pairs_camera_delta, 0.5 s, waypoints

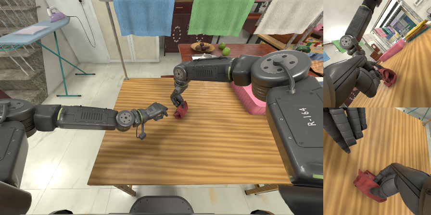R 102 -6 631, 46 80 39, -66 1 75, 10, tips 13 26 105, 18 48 105, 3 49 105, -10 43 103, -24 43 92. L 20 37 568, 52 27 81, -66 73 18, 0, tips 17 -37 68, 15 -41 105, 5 -37 62, -9 -34 56, -19 -32 50. Base. Head 0 48. Camera 1305, 0 -67 -75

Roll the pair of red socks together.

R: position x=-29 y=-7 z=+22 rotation rx=-4.7 ry=+4.4 rz=-4.5 grip=-10 thumb thumb_x=+0 thumb_y=+4 thumb_z=-1 index index_x=+0 index_y=-2 index_z=-1 middle middle_x=+0 middle_y=+0 middle_z=+0 ring ring_x=+0 ring_y=-1 ring_z=+0 little little_x=+0 little_y=+0 little_z=+0 | L: position x=-10 y=-3 z=+1 rotation rx=+0.0 ry=+0.2 rz=+0.9 thumb thumb_x=+0 thumb_y=+0 thumb_z=+0 index index_x=+0 index_y=+0 index_z=+0 middle middle_x=+0 middle_y=+0 middle_z=+1 ring ring_x=+0 ring_y=+1 ring_z=+0 little little_x=+0 little_y=+0 little_z=+0 | base forward=+0 left=+0 turn_left=+0.0
